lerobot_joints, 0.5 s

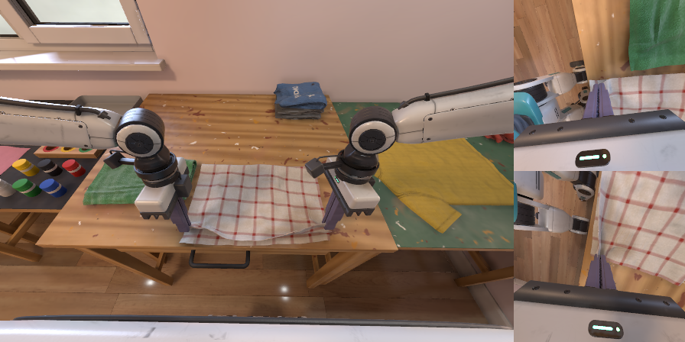R joints 113 40 -127 118 107 -66 152, 344 -176 862, -17 1 -99, 98 8 -17, 2. L joints 106 45 -118 121 101 -73 -20, 332 184 862, -17 0 -99, 99 0 -17, 2. Torso joints 340. Base. Camera 147 1 1304, 63 1 -77, 1 -100 0
{"right_j1.pos": 113.1, "right_j2.pos": 39.5, "right_j3.pos": -127.0, "right_j4.pos": 118.4, "right_j5.pos": 106.7, "right_j6.pos": -66.0, "right_j7.pos": 152.4, "right_grip.pos": 1, "left_j1.pos": 105.6, "left_j2.pos": 45.4, "left_j3.pos": -117.7, "left_j4.pos": 121.4, "left_j5.pos": 100.7, "left_j6.pos": -73.3, "left_j7.pos": -19.7, "left_grip.pos": 2, "t1.pos": 340.4, "forward.pos": 0.0, "left.pos": 0.0, "turn_left.pos": 0.0}

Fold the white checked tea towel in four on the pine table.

{"right_j1.pos": 112.0, "right_j2.pos": 39.3, "right_j3.pos": -127.5, "right_j4.pos": 118.4, "right_j5.pos": 105.9, "right_j6.pos": -65.3, "right_j7.pos": 152.6, "right_grip.pos": 1, "left_j1.pos": 104.4, "left_j2.pos": 45.5, "left_j3.pos": -118.3, "left_j4.pos": 121.7, "left_j5.pos": 99.2, "left_j6.pos": -72.3, "left_j7.pos": -19.3, "left_grip.pos": 4, "t1.pos": 340.4, "forward.pos": 0.0, "left.pos": 0.0, "turn_left.pos": 0.0}
